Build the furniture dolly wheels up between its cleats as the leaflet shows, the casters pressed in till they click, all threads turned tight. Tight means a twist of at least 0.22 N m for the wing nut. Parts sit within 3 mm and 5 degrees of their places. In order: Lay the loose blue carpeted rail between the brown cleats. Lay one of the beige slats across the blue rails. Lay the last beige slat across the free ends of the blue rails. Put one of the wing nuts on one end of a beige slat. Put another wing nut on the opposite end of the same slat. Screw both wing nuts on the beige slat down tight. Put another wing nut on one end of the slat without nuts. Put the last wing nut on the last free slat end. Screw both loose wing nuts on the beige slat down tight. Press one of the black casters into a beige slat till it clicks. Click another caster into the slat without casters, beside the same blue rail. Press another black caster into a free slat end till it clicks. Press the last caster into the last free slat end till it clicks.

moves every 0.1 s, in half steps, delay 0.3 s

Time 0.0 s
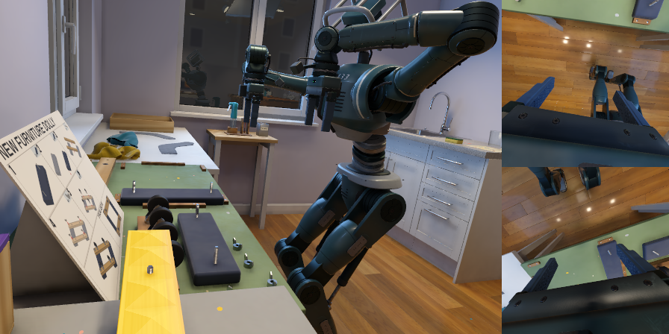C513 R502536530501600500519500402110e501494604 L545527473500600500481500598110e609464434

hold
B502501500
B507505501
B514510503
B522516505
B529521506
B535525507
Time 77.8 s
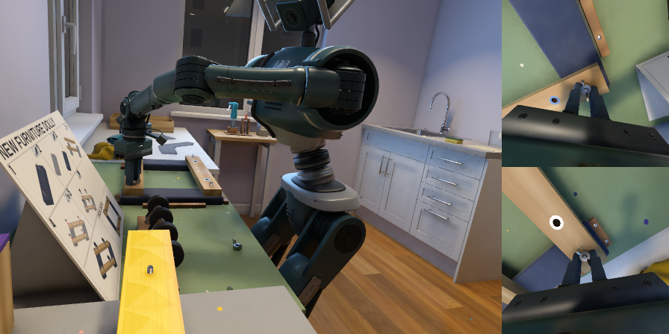C513 R392585581502600501402502521018e461511600 L421584488500600501456501410018e469505435

R489498499499530502500 L492500489496528503500
hold
hold
R491498500500508504530 L491500491497504501530
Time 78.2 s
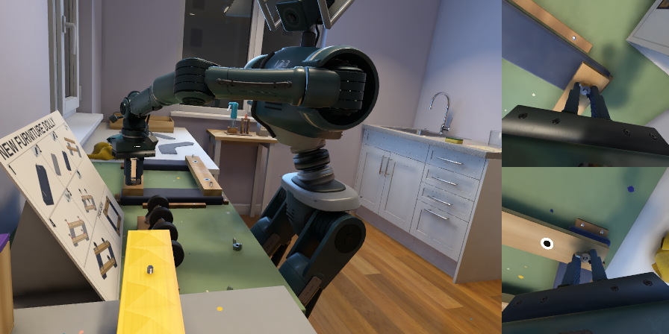C513 R392585580501600500424501565019e461511600 L422584488501600501419501442019e469506434

hold
L493500492
R498500499500502500500 L498500495499504502500
hold
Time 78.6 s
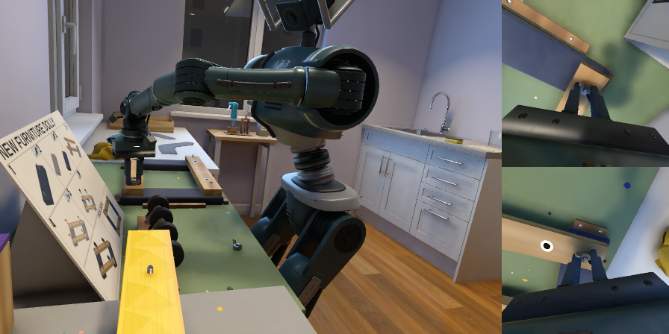C513 R392584580500600500427500568023e461511601 L422584488501600501417501445022e469506434

L500500500
hold
hold
hold
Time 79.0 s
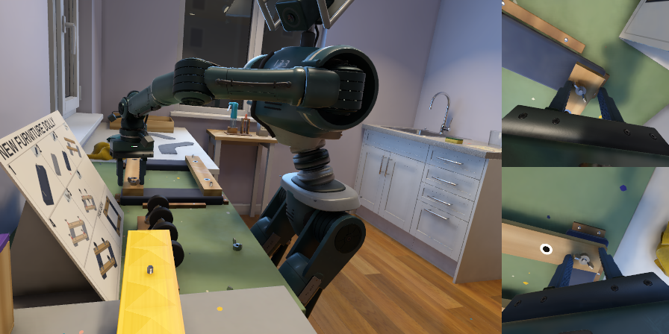C513 R391584580500600500428500570049e461511600 L421584487500600500416500446049e469506434

hold
L502500501
hold
L503498499
hold
L500500500
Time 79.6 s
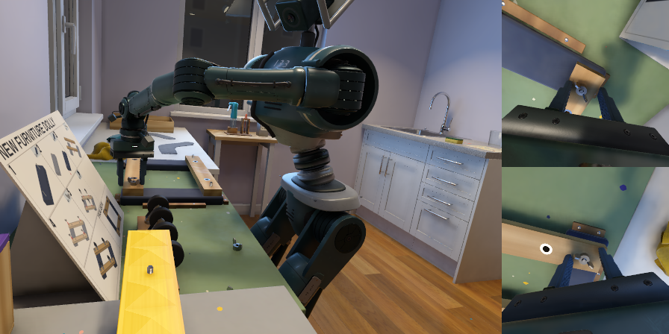C513 R391584580500600500428500570049e461511600 L421584487500600500416500446049e469506434

R500496500 L500498500
R500476500 L500478500
R501452498 L501454498
R507426488 L509432489500498500500
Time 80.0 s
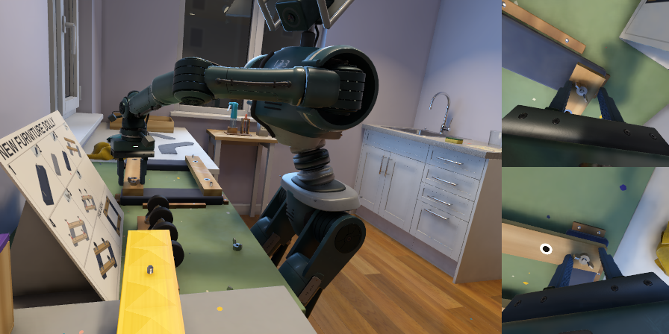C513 R391584580500600500428500570049e461511600 L421584487500600500416500446049e469505434

R517416473 L518422476500498500493
R533426449 L535438453500496500500
R548448430 L551464432500494500500e516452413
R556468416 L558488420500492500500e525460406
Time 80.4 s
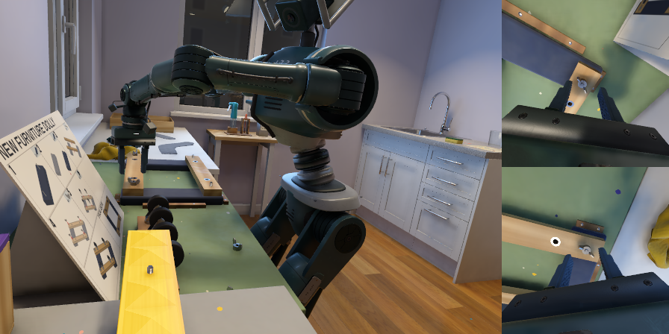C513 R392572578500600500428500570049e462509602 L422573485500600500416500446049e469500431

R558480411 L562502418501490498500
R558486409 L563508416499492497500
R558486409 L564508414498492499500
R558486411 L563508416500492500500
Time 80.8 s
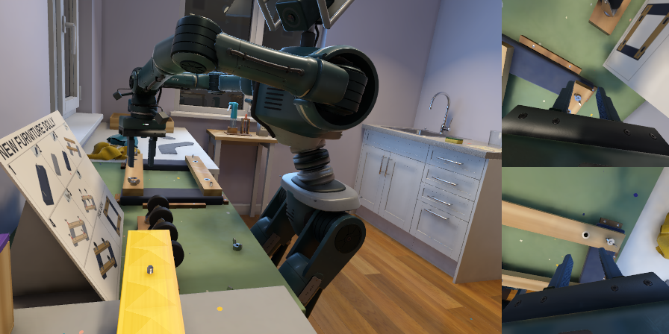C513 R403562562499600501428499570049e465506604 L433566470499600500419499442042e472489413

R558486411e473496478 L563508416500492500500
R558486409 L563508416499492497500
R558484409 L563508416499492497500
R558484411 L563508416498492499500e567494432
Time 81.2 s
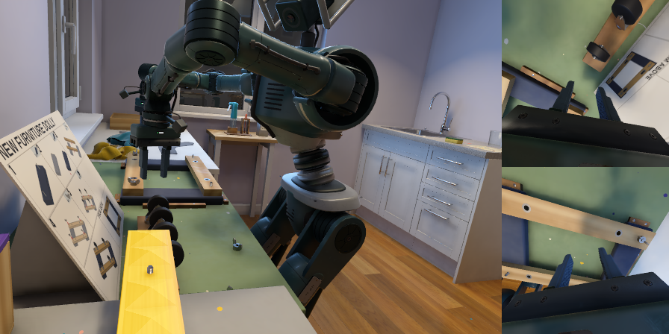C513 R415559543500600500428499570049e462507602 L447567452499600500423500437042e482486393

R558484411 L563506416500492500500e578494434
R558486411 L562506418500492500500e583500436
R558486409 L563508416498492499500e591504439
R557486410 L563508416499492497500e596514446
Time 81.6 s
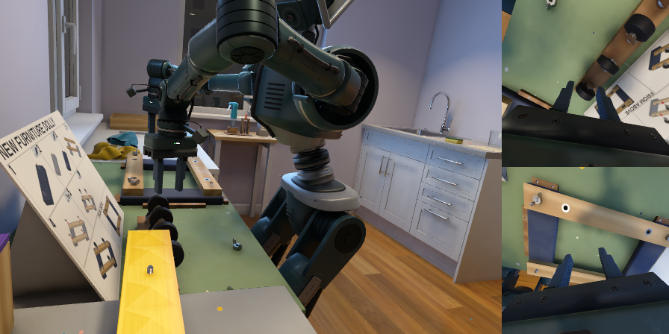C513 R428555523500600500428500570049e454507595 L461569434499600500427500432042e495484377

R558486411 L563508416499492497500e610536447
R556484412 L563506416498492499500e619544454
R553488417500500500500 L565508415500492500500e631548465
R546506429 L565508415500492500500e635544479
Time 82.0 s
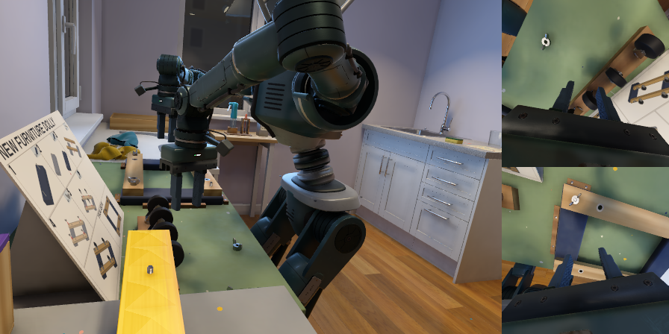C513 R441552503500600500428500570049e443507580 L474570416500600500431500428042e516486363

R536526444 L564508417498490499500
R520536468 L566506422499492497500
R507534488 L567508429501492498500
R501520498 L558518441500492500500
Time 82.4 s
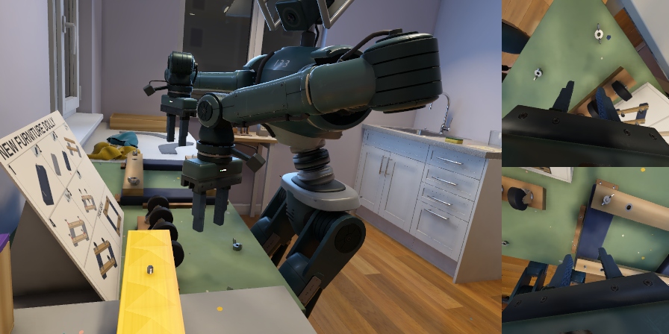C513 R452552486500600501428500570049e436507560 L488572397499600500435500424042e544496355

L548532456
L528552474498498499500
R500500500 L510564490
L502554497
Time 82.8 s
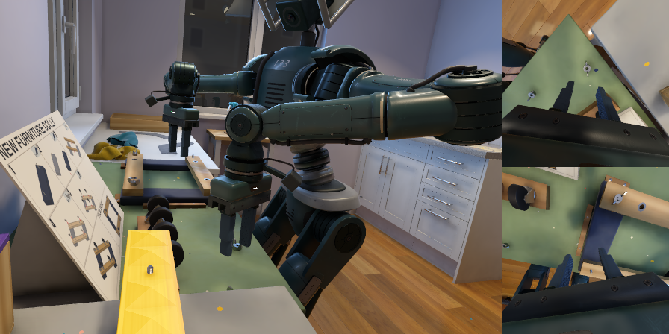C513 R454557484500600500428500570049e435511556 L501575383499600501440500420042e569503359

L501538498
L500520500
hold
hold
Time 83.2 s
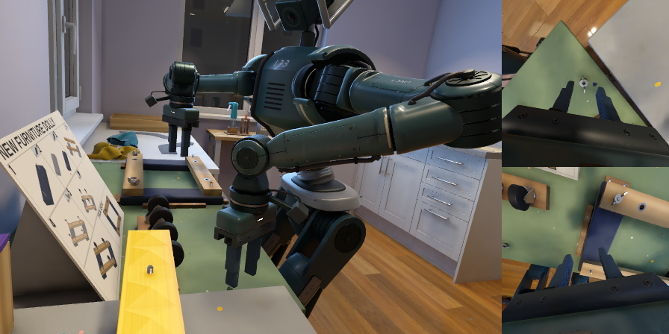C513 R453557484500600500428500570049e435511556 L504587381500600500440500420042e571504359

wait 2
L497518505500506500500
L495534509500510500489
L496538507500508500500
L498532503500504500500
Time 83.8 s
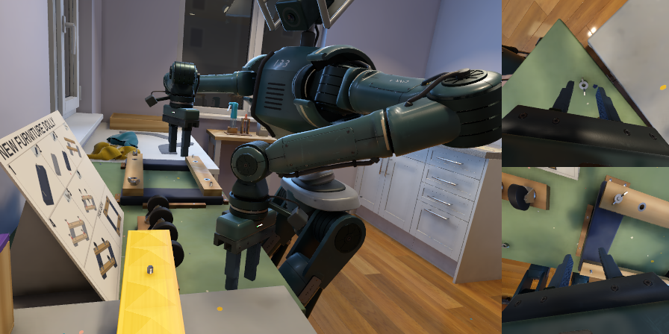C513 R454557484500600500428500570049e435511556 L504588381500600500440500420042e570504359

L499518502
hold
hold
L500500500500500500482
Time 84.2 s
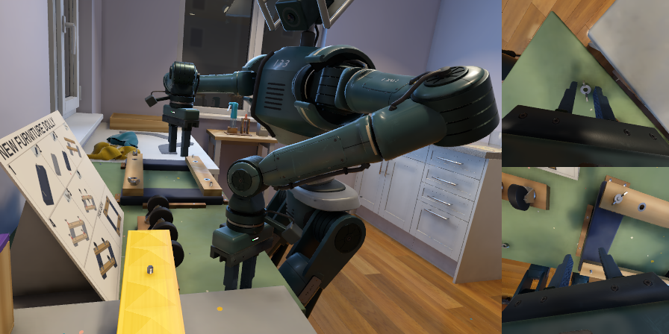C513 R454557484500600500428500570049e435511556 L503596382500600500436500423031e564504357

hold
hold
hold
hold
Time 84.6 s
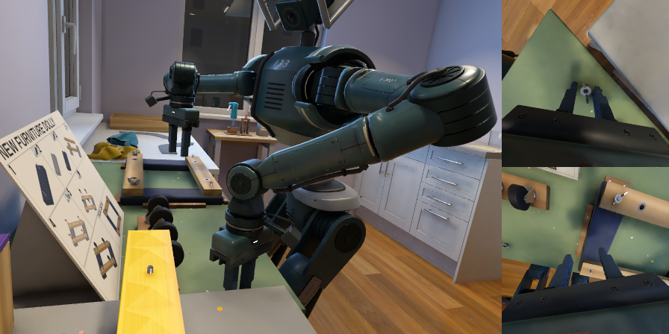C513 R454557484500600500428500570049e435511556 L503596382500600500436500423025e563504357

hold
L500500500500500500495
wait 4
L500482500
L500464500
L500464500
L502472501
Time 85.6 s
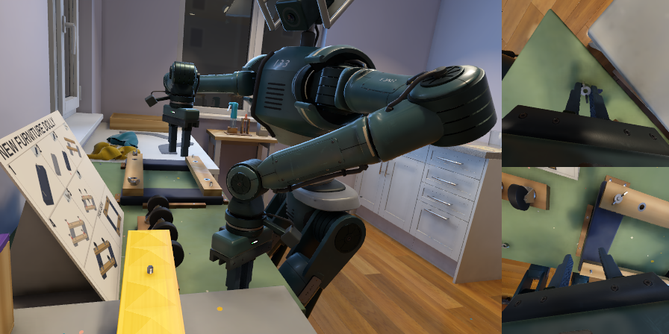C513 R454557484500600500428500570049e435511556 L503596382500600500436500423017e563504357

L500484500
hold
hold
B499500500
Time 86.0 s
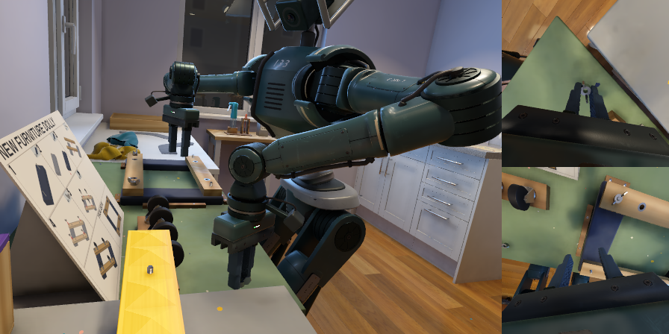C513 R454557484500600500428500570049e435511556 L503589382500600500436500423017e567504358

B490502500
B475504499
B462506498
B457507498
B461507499
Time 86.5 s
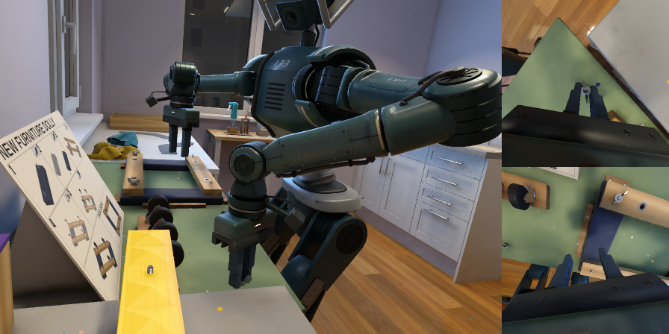C513 R454558484501600500428500570049e436511556 L504589382500600500436500423017e569504358

B475504500
hold
hold
hold
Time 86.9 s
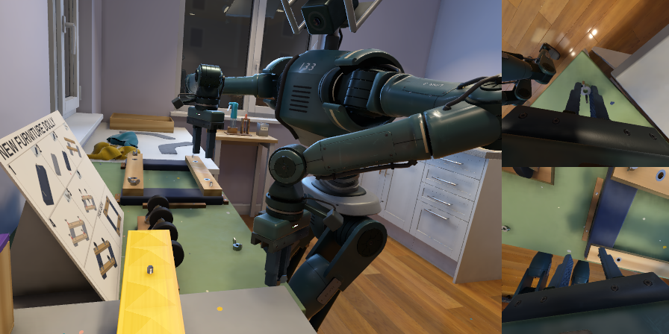C513 R472557487500600500429500570049e454511559 L521589385500600500436500424017e585504361

hold
hold
hold
R501476498 L498476499
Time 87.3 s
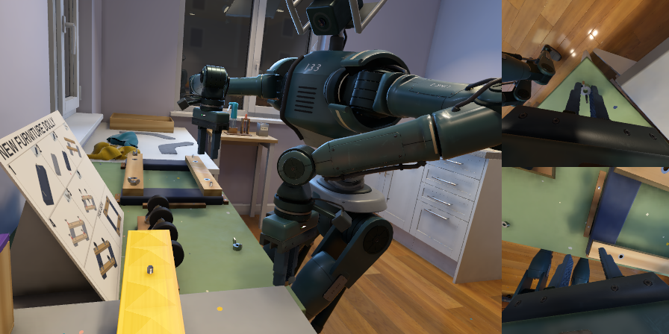C513 R474557487500600500429500570049e456511559 L523589386500600500436500424017e587504361

R505454491500496500493 L495450493
R516458468500484500500 L485428478
R526478446500474500500 L475418463
R531510428500468500500 L466416449
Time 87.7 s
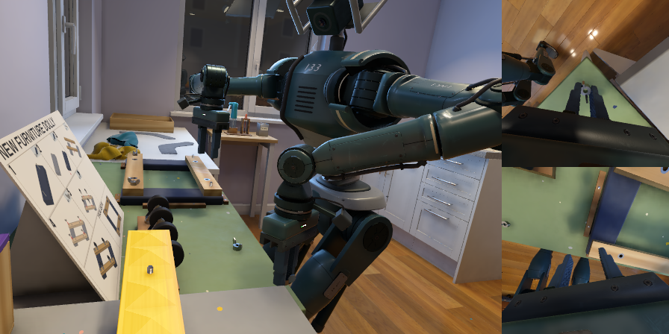C513 R474555487500600500429500570049e455510559 L523587385500600500436500424017e588504361

R535538421500466500500 L462416440
R538552418500464500500 L459420438
R538554418500462500500 L461426442
R537556417500462500500 L465446448500500500500
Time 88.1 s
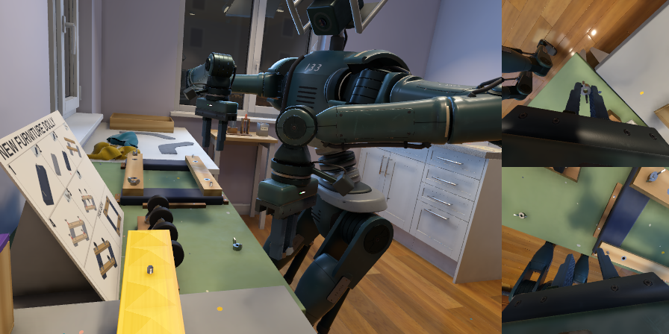C513 R479551476500600500418500557042e454507546 L518570378500600500436500423017e590503362

R537556417498462499500 L469472453
R538556416498462499500 L480504470
R538556416497462501500 L492524489500500500500
R537554417499462502500 L499522497
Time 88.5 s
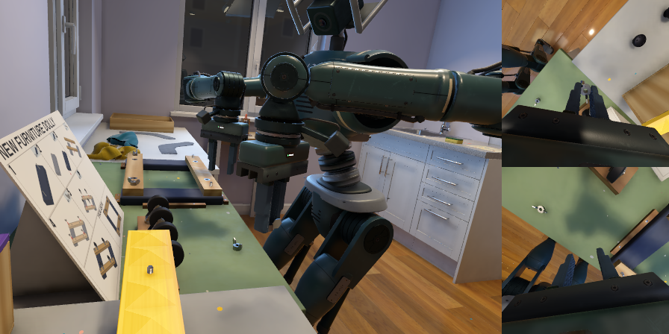C513 R487562459500600501405500532042e457513527 L510555365500600500436500424017e584500360

R537554422500464500500
R531554432498470499500
R522554448498476499500
R512546470497486501500
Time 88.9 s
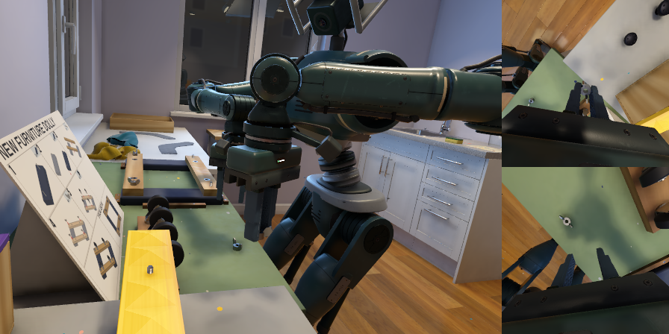C513 R495575440500600501400500503042e465517509 L507557361500600500436500424017e582500360

R504536489
R499522497
R500508500500500500500
hold
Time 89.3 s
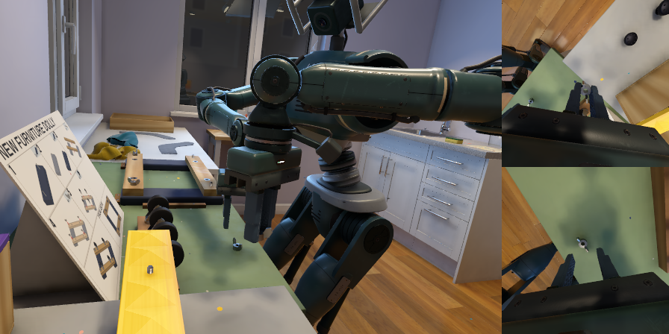C513 R501586429500600500401500485042e473522498 L507557361500600500436500424017e582500360

hold
hold
hold
hold
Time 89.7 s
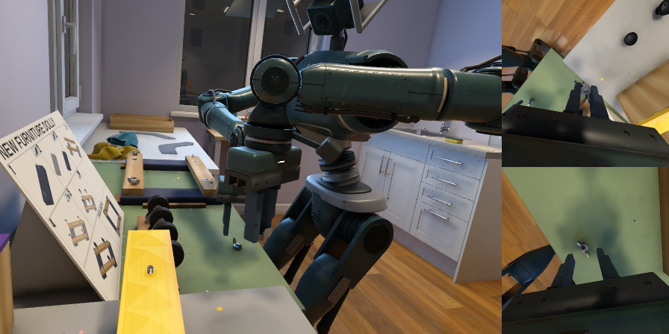C513 R501588429500600500401500485042e473523498 L507557361500600500436500424017e582500360

L498500499
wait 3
R502518497
R506536494500500500489
R506540494
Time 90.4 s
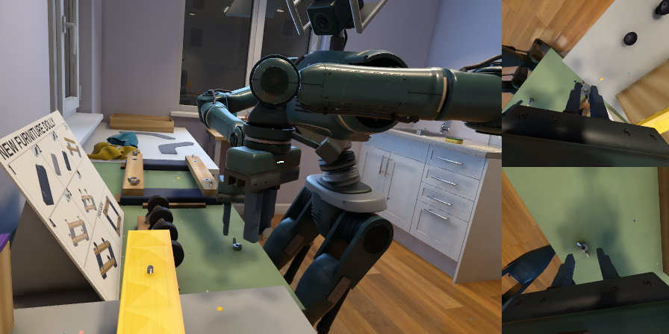C513 R501588429500600500401500485042e473523498 L507557361500600500436500424017e582500360

R502532497
R501518498
hold
hold
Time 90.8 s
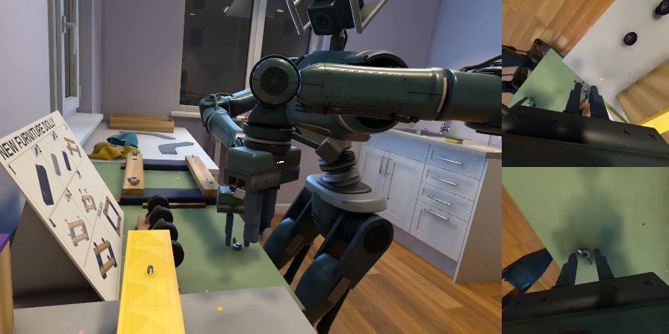C513 R501595428500600500401500485031e475526497 L507557361500600500436500424017e582500360

R500500500500500500482
hold
hold
hold
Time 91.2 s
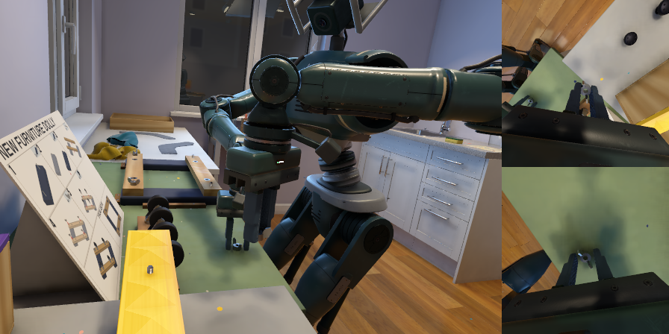C513 R502597428500600500401500485029e476527497 L507557361500600500436500424017e582500360

hold
R500500500500500500495
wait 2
R499476502 L494502524
R499450506 L488504551
R491430525 L483504575
R481426547 L480506594
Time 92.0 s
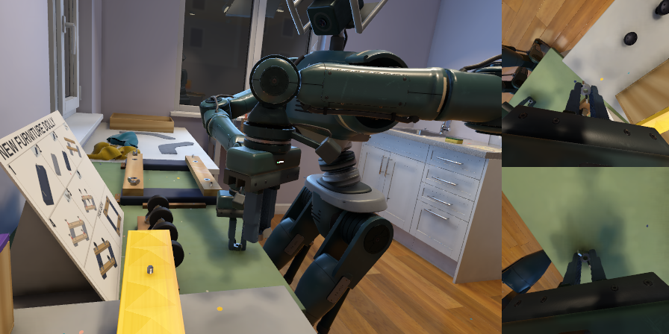C513 R502597428500600500401500485017e476527497 L507557361500600500436500424017e582500360

R469444572 L477508606500500500500
R463472591 L476508608
R460488601 L477508606e429480500
R459494603 L477508606
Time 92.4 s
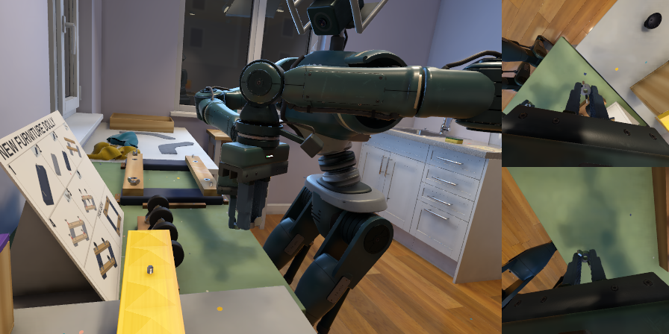C513 R500583433500600499401499485017e470520502 L504558376500600500436500424017e576499359

R459496603 L476506605
R459498603 L476508608
R459498603 L476508608
R459496603 L476510608e394486535
